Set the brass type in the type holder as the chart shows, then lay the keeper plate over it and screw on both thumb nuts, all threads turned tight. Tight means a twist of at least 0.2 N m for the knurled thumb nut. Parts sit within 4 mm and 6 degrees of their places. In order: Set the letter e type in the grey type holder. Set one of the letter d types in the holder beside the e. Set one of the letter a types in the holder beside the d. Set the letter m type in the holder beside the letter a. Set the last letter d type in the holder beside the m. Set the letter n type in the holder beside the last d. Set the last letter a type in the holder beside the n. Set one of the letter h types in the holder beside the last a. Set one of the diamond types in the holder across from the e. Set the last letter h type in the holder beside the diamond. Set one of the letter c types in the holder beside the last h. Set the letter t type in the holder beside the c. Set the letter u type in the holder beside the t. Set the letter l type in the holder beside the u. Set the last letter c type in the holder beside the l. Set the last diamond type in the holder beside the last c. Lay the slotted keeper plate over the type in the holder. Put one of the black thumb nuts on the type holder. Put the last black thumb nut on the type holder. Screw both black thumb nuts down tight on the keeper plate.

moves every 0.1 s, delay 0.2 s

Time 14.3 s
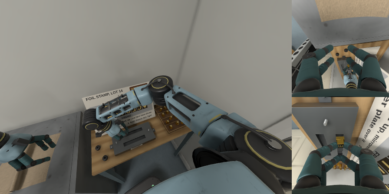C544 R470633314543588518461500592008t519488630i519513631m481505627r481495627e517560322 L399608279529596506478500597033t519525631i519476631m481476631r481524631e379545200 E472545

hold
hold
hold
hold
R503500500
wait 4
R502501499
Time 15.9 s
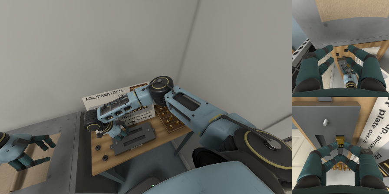C544 R471634314543588518460500592008t519488630i519513631m481505627r481495627e517561322 L399608279529596506478500597033t519525631i519476631m481476631r481524631e379545200 E472545

R499505498
hold
hold
R501500499
hold
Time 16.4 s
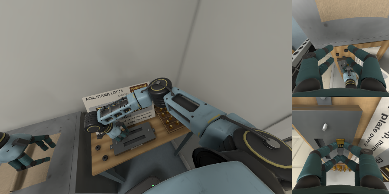C544 R470637314543588518460500592008t519488630i519513631m481505627r481495627e516563321 L399608279529596506478500597033t519525631i519476631m481476631r481524631e379545200 E472545

hold
Rt500510496i500482491m500488494r500512494
R502501499t500499500i500499500m500501500r500501500
R501500499t500498500i500502500m500502500r500498500
R502497500t500496500i500504500m500504500r500496500
R504487501i500504500
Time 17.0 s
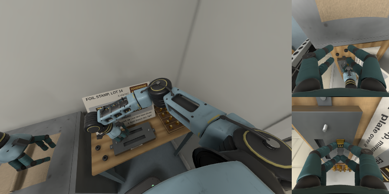C544 R470637314543588519460500592011t519486631i519514631m481507628r481494628e516563321 L399608279529596506478500597033t519525631i519476631m481476631r481524631e379545200 E472545

R509477505
R527475516500498500500t500499500i500501500m500505501r500495501e527482516
R548480529500497500500t500499500m500506502r500493502e545481522
R564488540500496499500t500499500i500501500m500507502r500493502e561481524
R573494545500495499500t500499500m500505502r500495502e571483521
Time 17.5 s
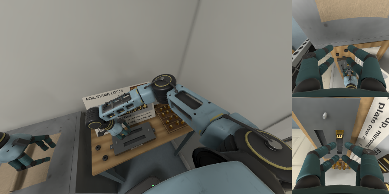C544 R474631317542589519459500591019t519483631i519518631m481512628r481489628e520560323 L399608279529596506478500597033t519525631i519476631m481476631r481524631e380545200 E472545

R575498546500495499500r500497501e572487514
R575499545500495499500m500502501r500498501e574488508 Le500499501
R575499545500495499500e574489501
R576500545500495499500e574491494
R576500546500495499500e573492488
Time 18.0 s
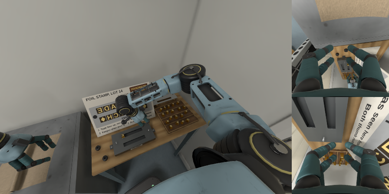C544 R501629334541589522453500588020t519482631i519519631m481517631r481482631e546553331 L399608279529596506478500597033t519525631i519476631m481476631r481524631e379545199 E472545

R576500546500495499500m500501500e567493483
R573502544500495499500
R569505541501495499500
R555509533501496499500
R539511523
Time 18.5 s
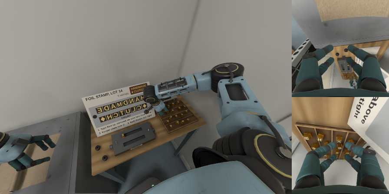C544 R530629353539589524447500585021t519482631i519519631m481518631r481482631e575550327 L399608279529596506478500597033t519525631i519476631m481476631r481524631e379545199 E472545

R522509513
hold
hold
hold
hold
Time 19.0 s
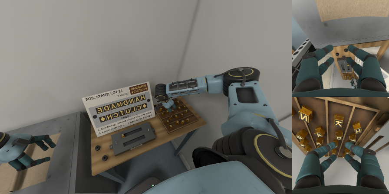C544 R542633361539588526444500583021t519482631i519519631m481519631r481482631e585551322 L399608279529596506478500597033t519525631i519476631m481476631r481524631e379545200 E472545

R501500499
hold
R500500499
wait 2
R500506498
R501512497500499501500m500499500r500501500
R501516497t500503499i500494498m500494498r500506498
R501516497t500504500i500496500m500496500r500504500
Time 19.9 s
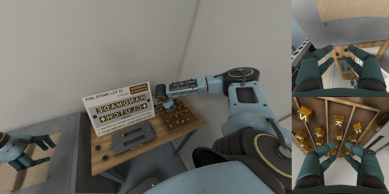C544 R542633361539588526444500583021t519482631i519519631m481519631r481482631e585551322 L399608279529596506478500597033t519525631i519476631m481476631r481524631e379545200 E472545

R501512498500500500500i500496501m500496501r500504501
R501508498t500503501i500498501m500497501r500503501
R501504499t500499500i500496500m500496500r500504500
Rt500503499i500494498m500494498r500506498
Rt500512495i500482492m500483492r500517492
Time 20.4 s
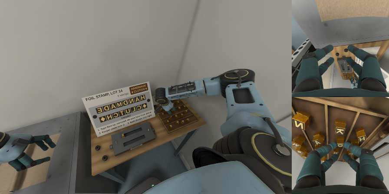C544 R542639360539588526444500583013t519485631i519515631m481514631r481487631e584553323 L399608279529596506478500597033t519525631i519476631m481476631r481524631e379545200 E472545

R500498499t500520490i500472484m500474484r500526484
R500490499t500520490i500470482m500476484r500524484
R498480499500498500500t500520490i500469481m500476485r500524484
R491470494500489500500
R481466489500477500500e508487495 Le500499501
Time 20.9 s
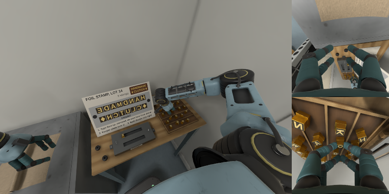C544 R542639360539588526444500583009t519488630i519513631m481505628r481495628e584553322 L399608279529596506478500597033t519525631i519476631m481476631r481524631e379545199 E472545

R470472483500465500500
R462482479500456500500
R457491476500452500500
R456496475500450500500
R455498474500449500500
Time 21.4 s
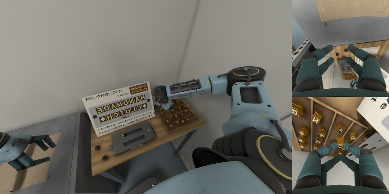C544 R534628356528588537421500561009t519488630i519513631m481505628r481495628e587550321 L399608279529596506478500597033t519525631i519476631m481476631r481524631e379545200 E472545

R455499473500448500500
R454500472500448501500
R454500472500448501500
R454500472499448501500
R455500471499448501500
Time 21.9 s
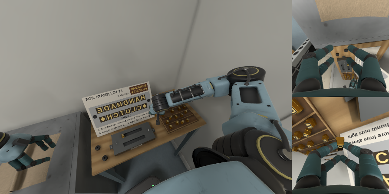C544 R515627346499588547400501495009t519488630i519513631m481505628r481495628e587550321 L399608279529596506478500597033t519525631i519476631m481476631r481524631e379545200 E472545

R456500471499448501500
R456499470500448501500
R456499470500448501500e480490510
R456499470500448501500e476490512 Le500502500
R457499469500448501500e473494512
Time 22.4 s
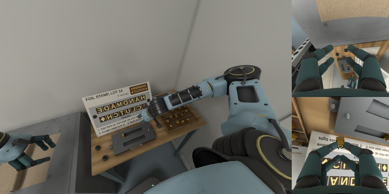C544 R496627335469589534427501431009t519488630i519513631m481505628r481495628e584549323 L399608279528596506478500597033t519525631i519476631m481476631r481524631e379545200 E472545

R458500469499448501500e470497512
R458500469499449501500
R459502470499450501500
R462504473499454502500
R468508477499461502500
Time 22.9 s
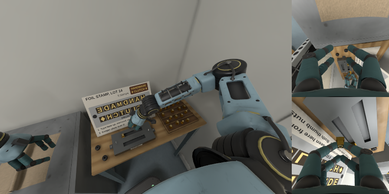C544 R479627322455589505490500400009t519488630i519513631m481505628r481495628e573546327 L399607279528596506478500597033t519525631i519476631m481476631r481524631e379545200 E472545

R479513484500473502500
R489515491
R497512495
hold
R501502499
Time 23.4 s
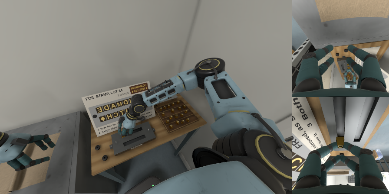C544 R468630313457588482538500408009t519488630i519513631m481505628r481495628e560548331 L399607279529596506478500597033t519525631i519476631m481476631r481524631e379545199 E472545

R501500500500500500500
hold
hold
hold
R501501499
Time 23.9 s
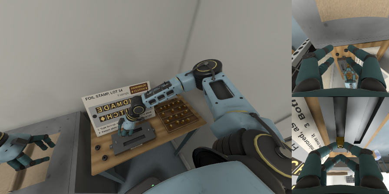C544 R467632313457588482540500408009t519488630i519513631m481505628r481495628e559549331 L399607279529596506478500597033t519525631i519476631m481476631r481524631e379545199 E472545

R500503499
R500505499e496499501
R500507499
R501507499
R501508498
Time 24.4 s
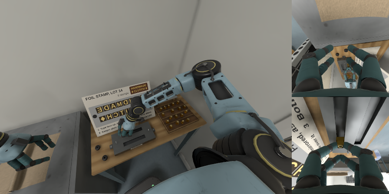C544 R467634313457588482540500408009t519488630i519513631m481505628r481495628e559550331 L399608279529596506478500597033t519525631i519476631m481476631r481524631e379545199 E472545

R499508499t500518492i500468480
R498508499
hold
hold
hold
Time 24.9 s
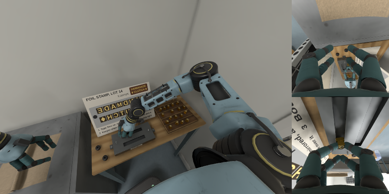C544 R466636313457588482540501408008t518490628i519514631m481505628r481495628e557551332 L399609279528596506478500597033t519525631i519476631m481476631r481524631e378545200 E472545

R499502500
R500498500
R501494501
R502491501t501517492i500467481
R503492500
hold
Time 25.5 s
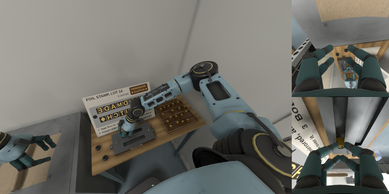C544 R467636313457589482539500408008t518490629i519514631m481505628r481495628e557551331 L399609279529596506478500597033t519525631i519476631m481476631r481524631e379545200 E472545

Rt500519491
hold
hold
hold
R501501499500499500500
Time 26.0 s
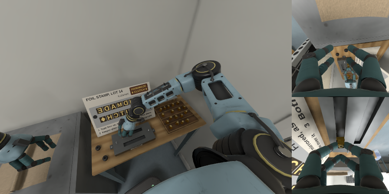C544 R467634313457588482539500408008t519489629i519514631m481505628r481495628e559550331 L399608279529596506478500597033t519525631i519476631m481476631r481524631e379545200 E472545

R501503498500498500500
R501505497
R501506498
R501507499500499500500t500519490i501469482
R500507500
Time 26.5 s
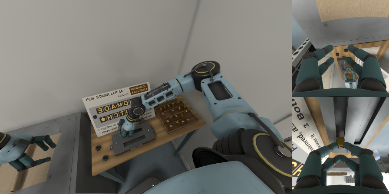C544 R467635313457588481541500409008t519489629i519514631m481505628r481495628e558551331 L399609279529596506478500597033t519525631i519476631m481476631r481524631e379545200 E472545

R499506499
R498505499
hold
hold
R500501499
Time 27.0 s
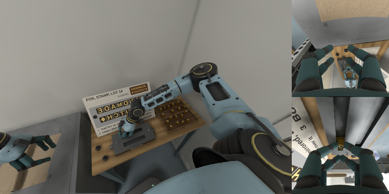C544 R467637313458588480542500409008t519489629i519514631m481505628r481495628e557552331 L399609279529596506478500597033t519525631i519476631m481476631r481524631e379545200 E472545

Ri501469482
Ri501469482
Ri501469483
Rt500510495i501483493m500488493r500513493
Rt500501500i500500499m500501500r500501500
Rt500498500i500502500m500502500r500498500
Rt500496500i500504500m500503500r500496500
